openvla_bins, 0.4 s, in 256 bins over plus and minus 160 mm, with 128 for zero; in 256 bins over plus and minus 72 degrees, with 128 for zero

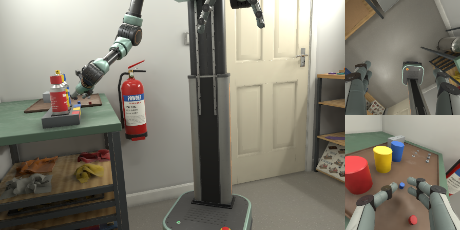R -453 -92 1369, -50 34 80, 68 -42 61, 20, tips 0 -19 145, 12 18 147, -12 18 146. L 143 -225 700, 6 98 20, -93 -2 36, 126, tips 0 75 145, 12 -74 147, -12 -74 147. Base. Camera 1058, -6 -98 -20

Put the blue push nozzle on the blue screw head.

124 125 130 102 142 131 39 128 128 128 128 128 128 128 128 128 128 128 128 128 128 128 255 128 128 128 128 128 128 128 128 128 128 128 128
